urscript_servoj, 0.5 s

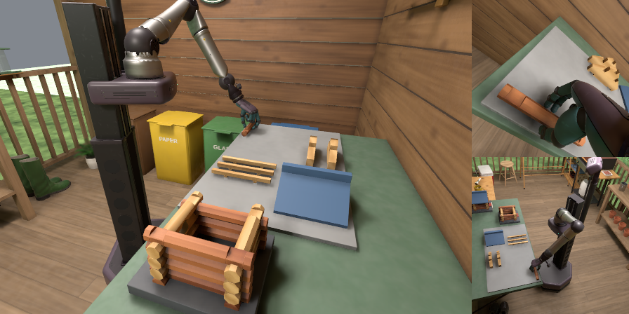R joints -64 66 -35 110 50 -5 24, 482 173 34, 0 0 -100, 92 -39 0, 32, tips 15 23 124, 24 70 126, 6 70 125, -10 40 66, -21 40 59. Torso joints 821. Base. Camera 305 -966 438, 9 89 -45, 100 -9 2
servoj([-1.1116, 1.1585, -0.6078, 1.9211, 0.8813, -0.0914, 0.4151])
rq_move(171)
set_thumb([0.015, 0.023, 0.124])
set_index([0.024, 0.070, 0.126])
set_middle([0.006, 0.070, 0.125])
set_ring([-0.010, 0.040, 0.066])
set_little([-0.021, 0.040, 0.059])
set_torso([0.821])
set_base([0.000, 0.000, 0.0000])

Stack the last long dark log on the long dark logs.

rq_move(234)
set_thumb([0.016, 0.038, 0.122])
set_index([0.023, 0.059, 0.124])
set_middle([0.006, 0.061, 0.123])
set_ring([-0.010, 0.040, 0.064])
set_little([-0.021, 0.040, 0.058])
set_base([0.000, 0.000, 0.0001])
